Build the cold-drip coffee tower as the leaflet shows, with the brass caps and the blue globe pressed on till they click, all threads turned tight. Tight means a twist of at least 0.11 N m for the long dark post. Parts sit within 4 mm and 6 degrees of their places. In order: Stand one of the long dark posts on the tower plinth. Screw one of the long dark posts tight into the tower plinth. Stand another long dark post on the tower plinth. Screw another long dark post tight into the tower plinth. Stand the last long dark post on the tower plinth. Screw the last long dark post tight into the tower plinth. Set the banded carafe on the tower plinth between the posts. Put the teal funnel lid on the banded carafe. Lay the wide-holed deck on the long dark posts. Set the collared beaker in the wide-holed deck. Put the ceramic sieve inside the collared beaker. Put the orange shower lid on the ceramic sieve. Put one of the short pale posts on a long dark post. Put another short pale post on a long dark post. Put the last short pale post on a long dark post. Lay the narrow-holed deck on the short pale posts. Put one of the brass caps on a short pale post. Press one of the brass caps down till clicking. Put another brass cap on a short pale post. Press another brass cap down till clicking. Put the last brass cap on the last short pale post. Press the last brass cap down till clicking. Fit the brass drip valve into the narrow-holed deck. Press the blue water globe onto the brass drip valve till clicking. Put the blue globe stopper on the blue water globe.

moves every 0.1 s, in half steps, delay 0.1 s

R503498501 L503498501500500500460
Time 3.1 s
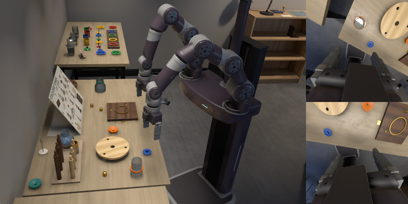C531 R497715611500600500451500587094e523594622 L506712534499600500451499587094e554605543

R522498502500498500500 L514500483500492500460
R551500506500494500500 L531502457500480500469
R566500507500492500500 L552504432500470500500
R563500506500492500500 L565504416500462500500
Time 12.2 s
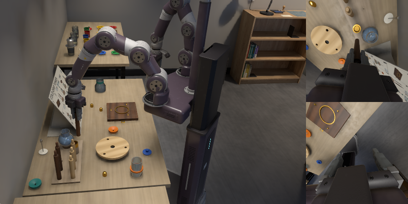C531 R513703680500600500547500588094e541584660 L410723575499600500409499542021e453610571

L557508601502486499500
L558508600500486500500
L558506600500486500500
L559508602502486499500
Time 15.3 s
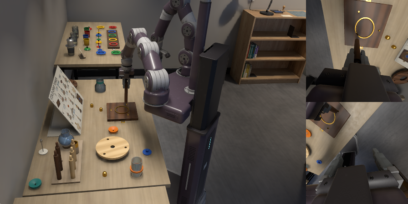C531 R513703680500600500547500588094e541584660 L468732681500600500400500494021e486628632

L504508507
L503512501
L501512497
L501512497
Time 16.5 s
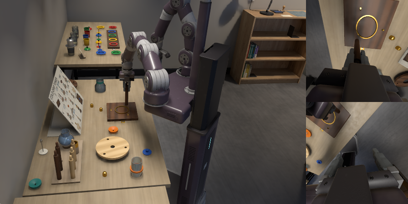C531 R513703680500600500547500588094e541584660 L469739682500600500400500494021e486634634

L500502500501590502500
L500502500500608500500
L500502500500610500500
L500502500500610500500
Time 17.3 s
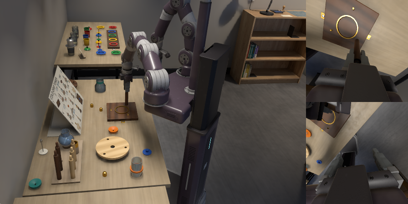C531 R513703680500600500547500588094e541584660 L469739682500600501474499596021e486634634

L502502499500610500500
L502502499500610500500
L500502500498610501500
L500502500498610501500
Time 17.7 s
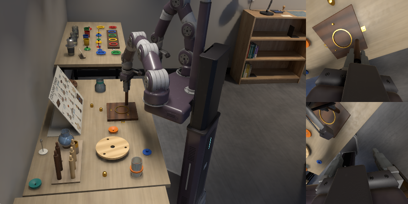C531 R513703680500600500547500588094e541584660 L469739682500600501544499590021e486634634

L502502499500612500500
L500502500500612500500
L500502500498610501500
L500502500498610501500
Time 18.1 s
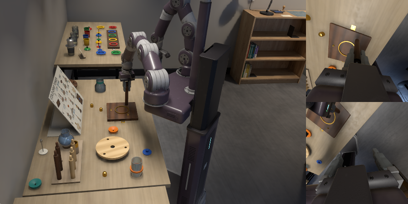C531 R513703680500600500547500588094e541584660 L469739682500600501598500518021e486634634

L500504500498612501500
L500504500499610503500
L500504500499610503500
L500504500499610503500
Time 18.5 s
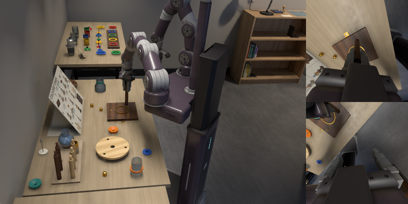C531 R513703680500600500547500588094e541584660 L469739682500600501580500440021e486634634

L500504500499610503500
L500504500501610502500
L500504500500612500500
L500504500501610502500
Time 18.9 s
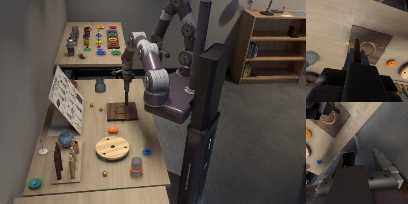C531 R513703680500600500547500588094e541584660 L469739682500600501510501401021e486634634

L500504500501610502500
L500504500500610500500
L500504500501602502500
L500504500501564502500
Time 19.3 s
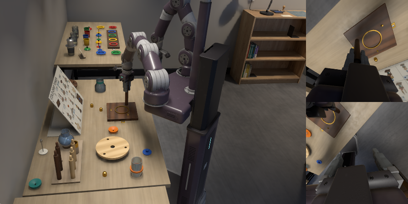C531 R513703680500600500547500588094e541584660 L469739682500600501434501425021e486634634

L500504500501524502500
hold
hold
L500504500501500502510
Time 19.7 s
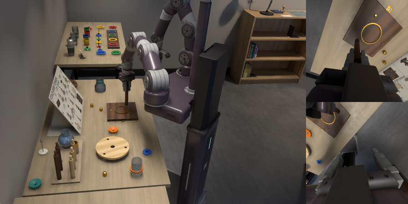C531 R513703680500600500547500588094e541584660 L469739682500600501415501447021e486634634

L500504500501500502508
L500500500500492500500
L501496497500454500500
L501498497501412502500
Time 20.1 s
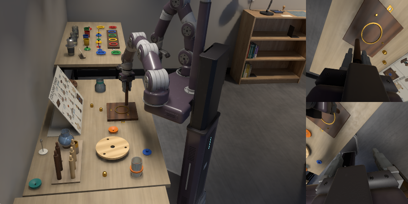C531 R513703680500600500547500588094e541584660 L469740683500600500416500445029e486635634

L501498497501394502500
L501498497500390500500
L501498497500388500500
L501498497500390500500
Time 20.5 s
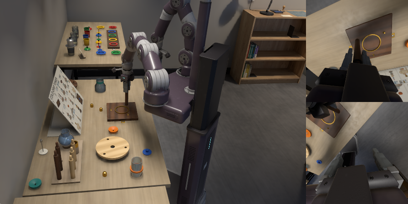C531 R513703680500600500547500588094e541584660 L469740683500600500475500403029e486635634

L501498497503390501500
L501498497501388502500
L501498497500390500500
L500498500502390499500
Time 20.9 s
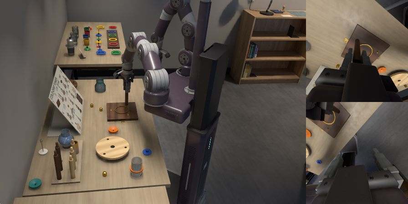C531 R513703680500600500547500588094e541584660 L469740683499600500555501417029e486635634

L499498498502390499500
L501498497500390500500
L501498497500390500500
L502498499500390500500
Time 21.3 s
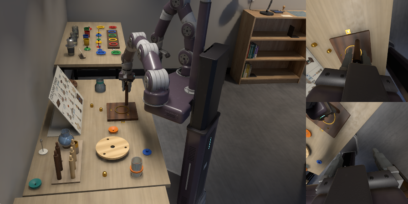C531 R513703680500600500547500588094e541584660 L469740683500600501599500485029e486635634

L501498497500390500500
L501498497501390502500
L501498497503390501500
L501498497502390499500
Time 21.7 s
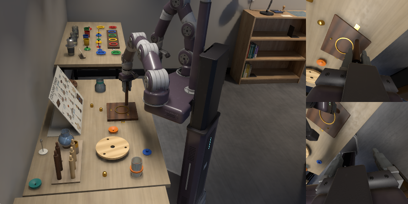C531 R513703680500600500547500588094e541584660 L469740683499600500577500564029e486635634

Re499500498 L501498497500388500500e497496506
L499498498500390500500
L501500497502390499500
L501500497503396501500
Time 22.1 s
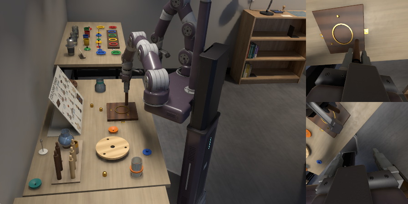C531 R513703680500600500547500588094e541584660 L469740683500600500505500600029e486634635

L501498497501436502500
L501498497500478500500
hold
L501498497500500500471
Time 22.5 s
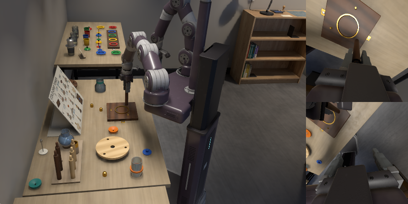C531 R513703680500600500547500588094e541584660 L469740683500600501456499590029e486634635

hold
hold
hold
L500498500500508500500
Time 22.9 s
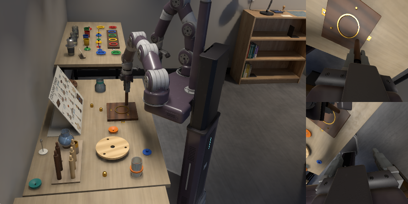C531 R513703680500600500547500588094e541584660 L469740682500600500456500590021e486634635

L500498500500548500500
L500498500500590500500
L500498500500606500500
L500498500500610500500
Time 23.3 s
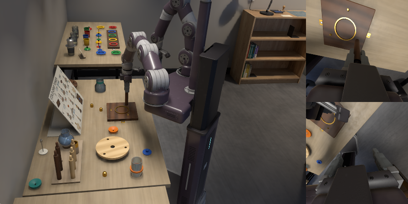C531 R513703680500600500547500588094e541584660 L469740682500600500489500599021e486634635

L500498500500614500500
L500498500500612500500
L500498500500612500500
L500498500498612501500
